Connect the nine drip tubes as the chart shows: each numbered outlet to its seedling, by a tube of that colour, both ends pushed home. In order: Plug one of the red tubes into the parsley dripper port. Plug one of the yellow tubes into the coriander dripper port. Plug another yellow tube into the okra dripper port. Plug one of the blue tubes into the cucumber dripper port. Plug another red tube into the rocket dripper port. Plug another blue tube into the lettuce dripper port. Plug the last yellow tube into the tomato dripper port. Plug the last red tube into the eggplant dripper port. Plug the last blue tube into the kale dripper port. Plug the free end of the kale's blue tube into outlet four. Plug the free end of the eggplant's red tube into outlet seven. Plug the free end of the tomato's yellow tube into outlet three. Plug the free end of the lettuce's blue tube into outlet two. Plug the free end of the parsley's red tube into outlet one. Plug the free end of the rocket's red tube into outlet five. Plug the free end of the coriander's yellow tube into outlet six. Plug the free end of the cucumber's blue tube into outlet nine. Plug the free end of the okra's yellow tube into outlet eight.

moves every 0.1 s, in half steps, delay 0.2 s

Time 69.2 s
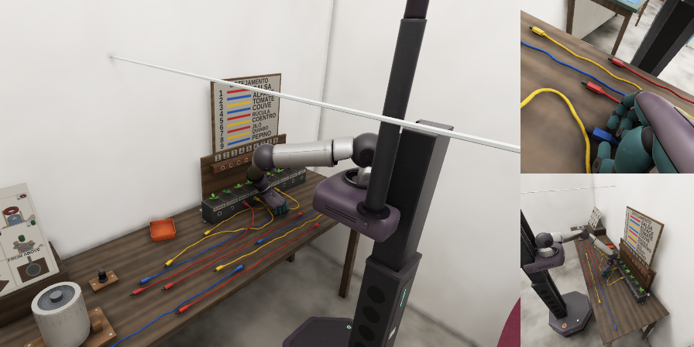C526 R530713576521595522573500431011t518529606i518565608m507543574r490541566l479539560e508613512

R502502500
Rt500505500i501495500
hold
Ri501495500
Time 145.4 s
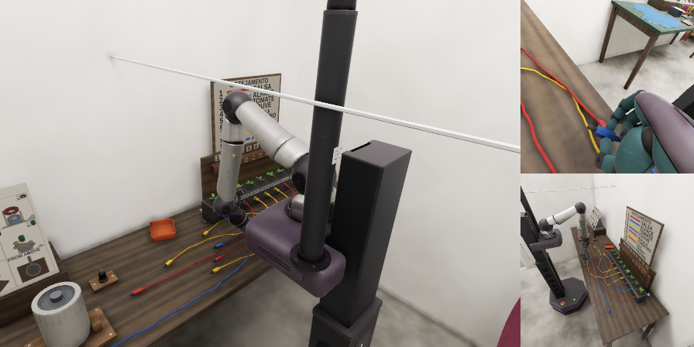C526 R505696508504594535599500489002t518534606i518558607m507545563r490543556l478542551e483561495

R464492628506434499500
R443500624506436501500
R431506619506436501500
R422518612506438501500
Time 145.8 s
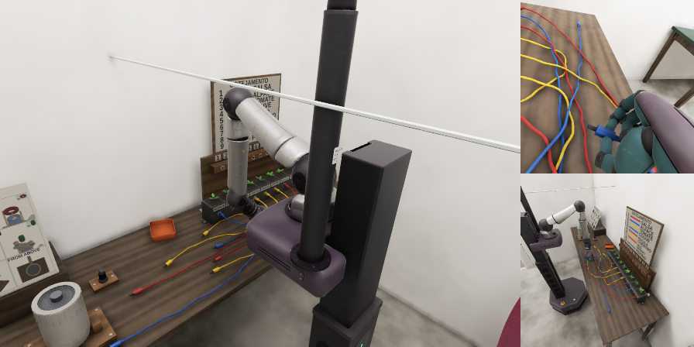C526 R502694530490593536596500529002t518535605i518558607m507545563r490543556l478542551e483560494

R419526604504440502500
R424538589504452504500
R435544574502468504500
R450542551502482502500
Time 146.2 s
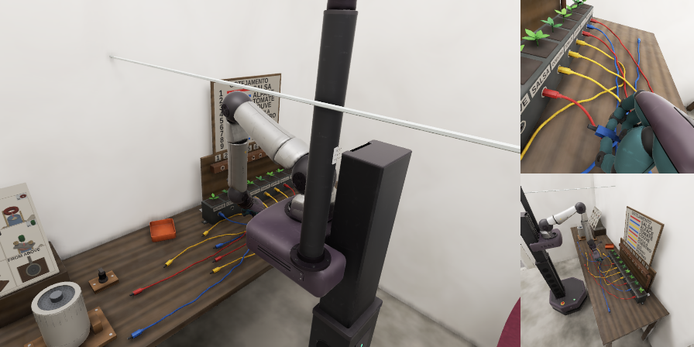C526 R489697549477592532579499561001t518535605i518558607m507545563r490543556l478542551e482566496

R467532533
R483518516
Rt502517490i504483489m500501499
Rt502513494i503487493m500501498r500501499l500500499
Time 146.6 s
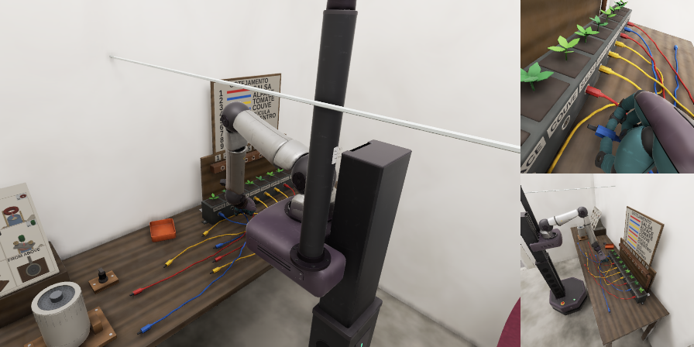C526 R481704558473592530572499569001t518535605i518558607m507545563r490543556l478542551e481574498

Rt501508496i502491495
hold
R502500500m500500501
hold
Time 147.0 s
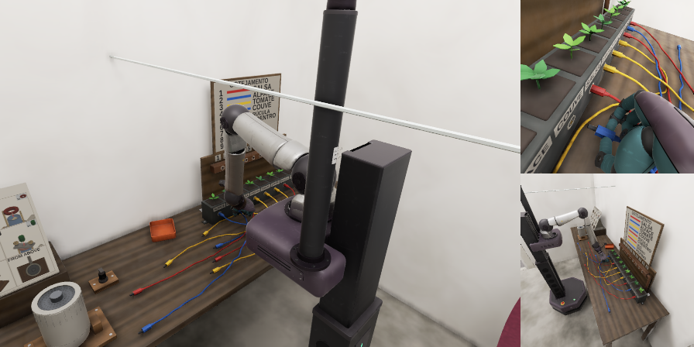C526 R480704558473591530572499569003t518534606i518558608m507546561r490543555l478542550e481574498

hold
hold
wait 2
R498500504496502496500
R493500509491502493500e491500493
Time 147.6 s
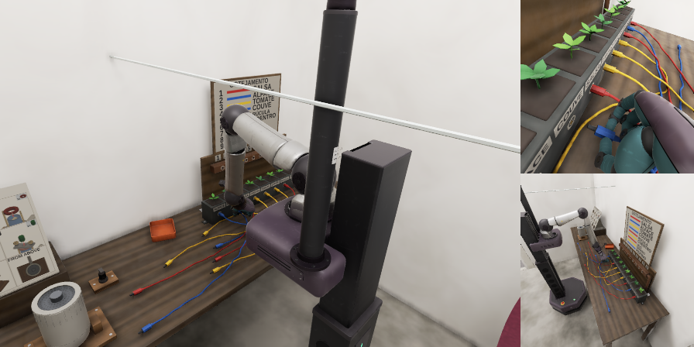C526 R480705559473591530572499569003t518534606i519558608m507546562r490544555l478542550e481575498

R485500513485502487500
R483498514483502486500
R481498516485502489500
R485498515489502493500
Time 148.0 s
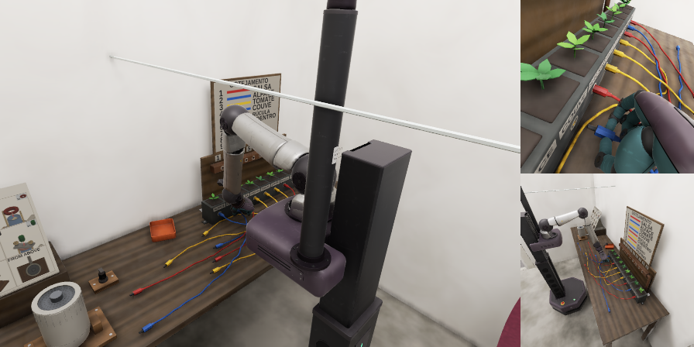C526 R479705560478594525573499568003t518534606i519558608m507546562r490544555l478542550e481575498

R487500513
R489500511
R493498509
hold
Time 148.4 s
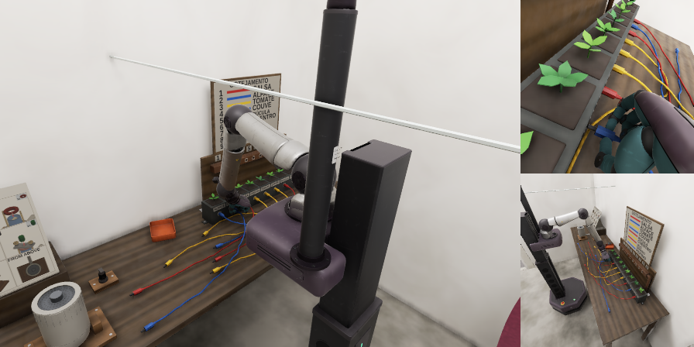C526 R476705562482596519574500567003t518534606i519558608m507546562r490544555l478542550e484575500

Rt502512495i502488493r500500501l501500501
Rt502514493i502486491
Rt503516492i503484490
R498498500t503518490i502482488
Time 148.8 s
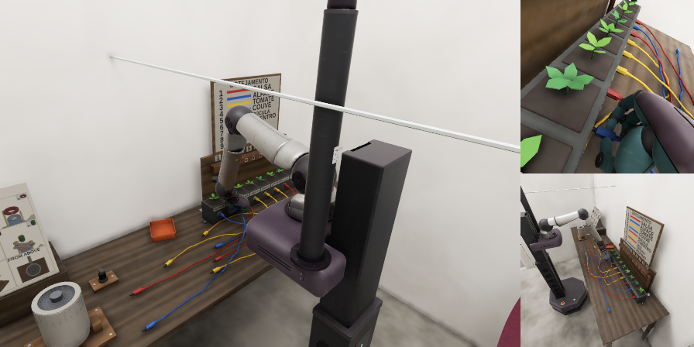C526 R476705563482596519574500567003t518534606i520558608m507546562r490543555l478542550e484576501

Rt503520488i502480486
Rt504521487
Ri504480486
R494498503
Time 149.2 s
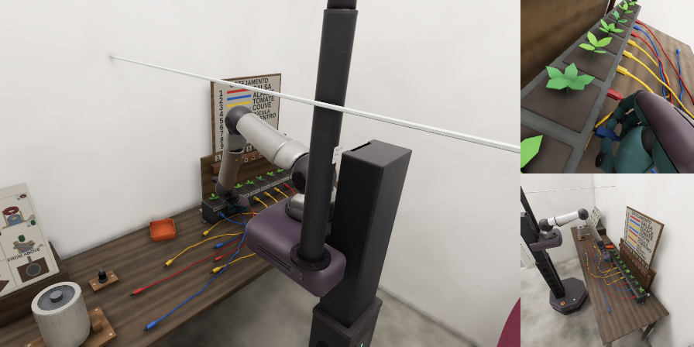C526 R475705563482596519574500567002t517535605i519558607m507546562r490543556l478542551e484576501

R488498505
R485496507
R483496510
R485496509
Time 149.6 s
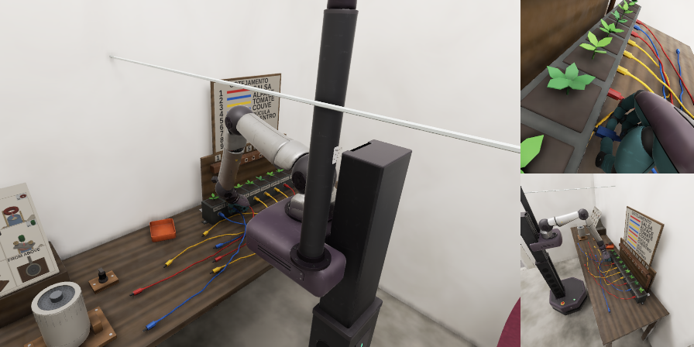C526 R475705564482596519574500567002t518535605i519558607m507546562r490543556l478542551e484576501

R483496510
R481496510
R481496508
R484496505
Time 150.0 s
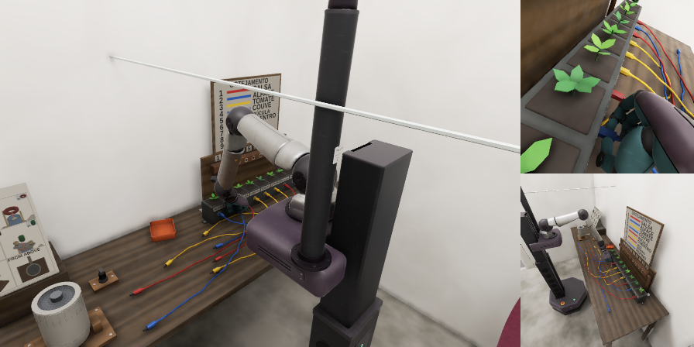C526 R474705564482597519574500567002t517536605i518558607m507546562r490543556l478542551e485577501

hold
R486496505
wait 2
R492496503
R496496500
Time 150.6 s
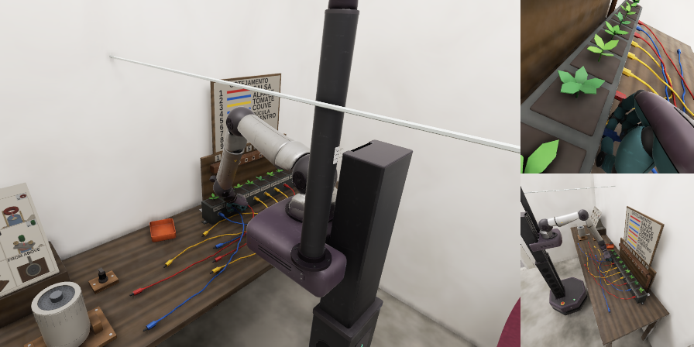C526 R473705565482596519574500567002t517536605i518558607m507546562r490543556l478542551e485577501

R500496498
R502496496t503515492i503484490
R500496496t501505497i501494497
Rt499499500i499501500
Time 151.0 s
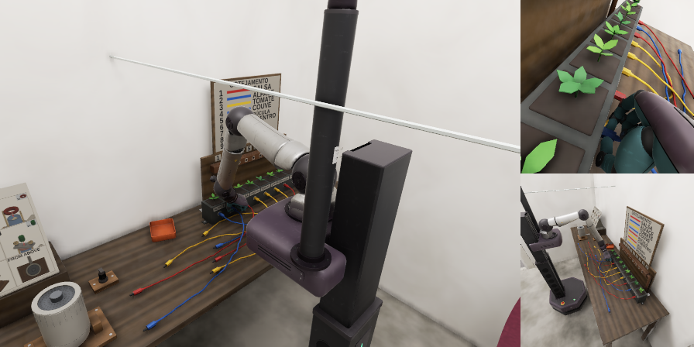C526 R474705565482596519574500567002t518535605i519558607m507546562r490543556l478542551e484577501

Rt499497500i499503500
Rt500496501
hold
Rt500500499
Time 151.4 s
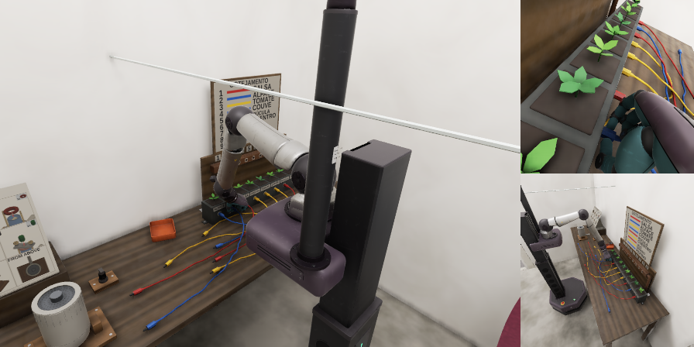C526 R473705564482596519574500567007t517532605i518562608m507546562r490543556l478542551e484576501

hold
R502496498t500499499i500502499m500499502r500499502l500499501
R504484496t500497501i500503499m500499505r500498503l500498503
R507472493i499503499m500499506r500498507l501498506
R517464484500498500500i500502500m500500506r500499504l500499503e495464486
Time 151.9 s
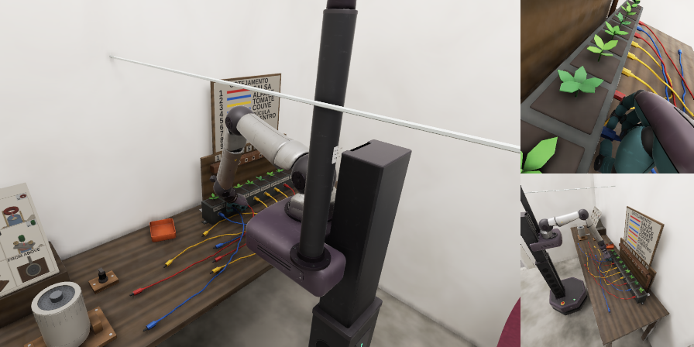C526 R473704564482596519574500568009t517531605i518564607m507545564r490542558l478541552e484576501

R525462472500494500500i500500501m500500506
R529460443500488500500i500500501m500499505r500500502l500500502
R524462417500484500500
R500476394500480500500m500499502
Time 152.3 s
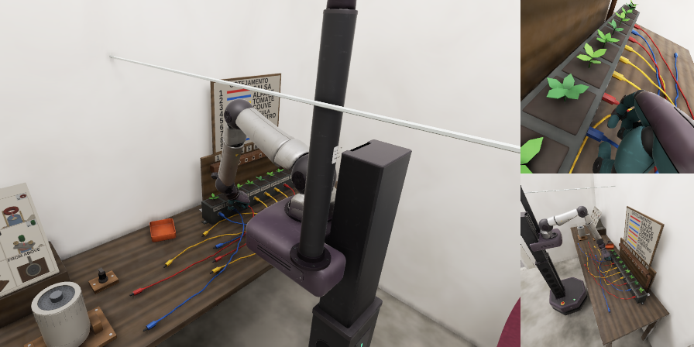C526 R477698560481596519572500570011t517529606i518565608m507544572r490541562l478540556e483568497

R477492380500480500500r500500502l500500502
R462502373500478500500
R456506372500476502500
R456508372500474502500r500499501l501499501
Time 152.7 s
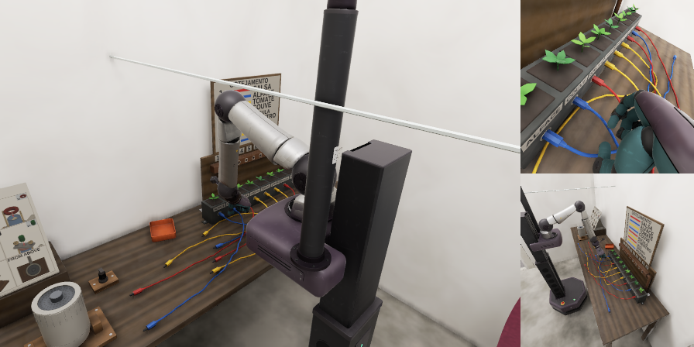C526 R474695540479596517563500578011t517529606i518565608m507543574r490541565l478540559e475561487

R454508372500472502500
R454508372502472500500r500499501
R452508372502470500500
R454508372500468502500
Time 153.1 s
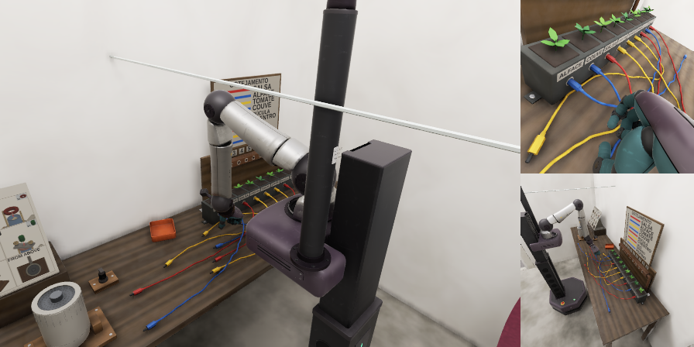C526 R465697518476596514549500587011t517529606i518565608m507543574r490540566l479539560e469561479

R454508374500466502500
R456508374500464502500
R454508374500462502500
R454508374500460502500
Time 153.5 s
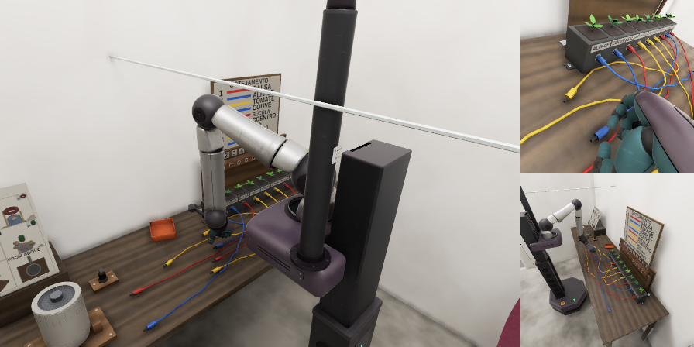C526 R457698496473596509531499595011t517529606i518565608m507543574r490540566l479539560e462562469

R454508374500458502500
R454508372498454500500
R454508374498452500500
R454508374500450502500
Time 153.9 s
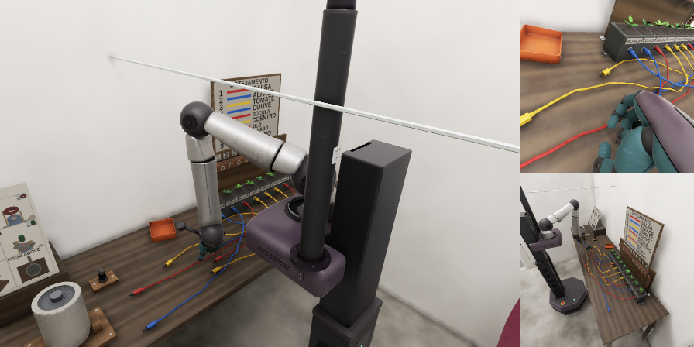C526 R448700474471596502507499600011t517529606i518565608m507543574r490540566l479539560e456565457

R454508374500446502500
R454508374500442502500
R454506374500440502500
R454506374500438502500
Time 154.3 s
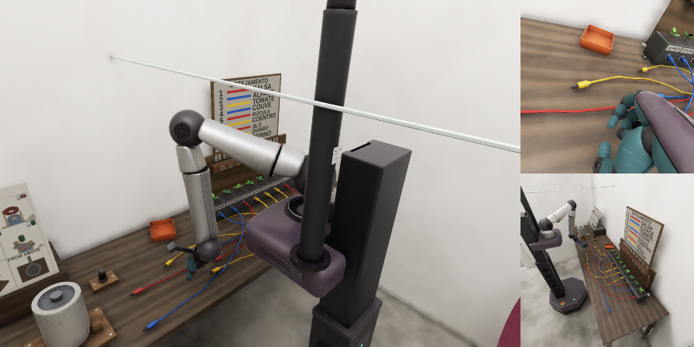C526 R439701452472596493475499597011t517529606i518565608m507543574r490540566l479539560e452568445

R455506378498436502500
R460506389498440500500
R467506407498446500500
R478504432500458500500
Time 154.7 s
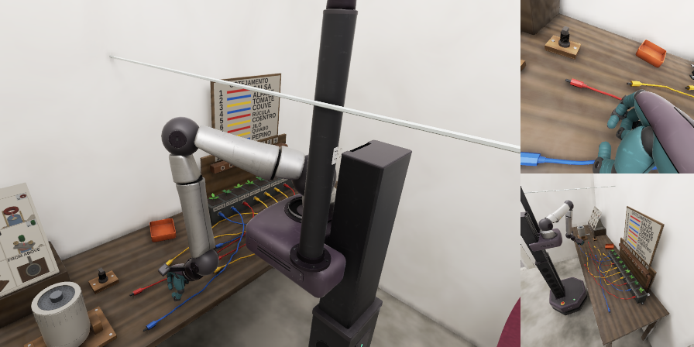C526 R431703430476596483441499581011t517529606i518565608m507543574r490540566l479539560e451569434

R484500455500472502500
R494498476500484502500
hold
hold
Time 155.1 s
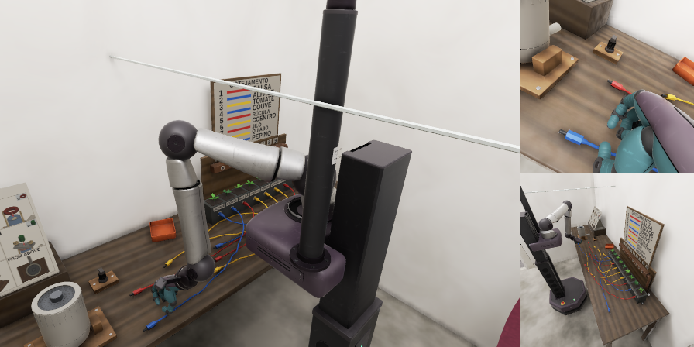C526 R428703421479596479426499568011t517529606i518565608m507543574r490540566l479539560e451570431

hold
R495508492
R488518483498500498500
R481528472
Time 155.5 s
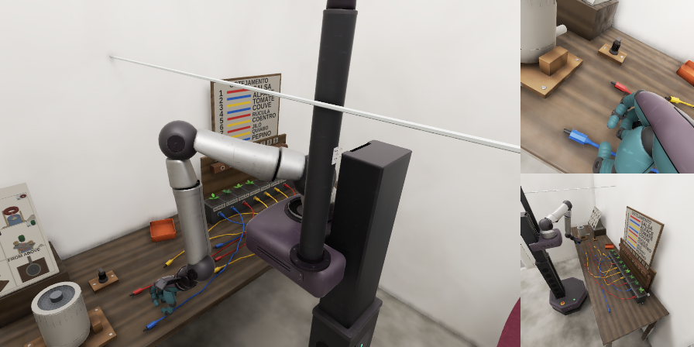C526 R427704420479596479426499567011t517529606i518565608m507543574r490540566l479539560e451570431

R479534468
R483536473
R488534481
R495530490
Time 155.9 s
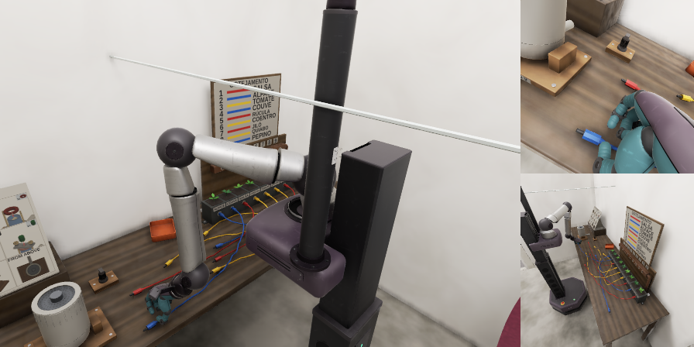C526 R424709415480596478426500567011t517529606i518565608m507543574r490540566l479539560e450575427

R500524496
hold
R502506500
hold
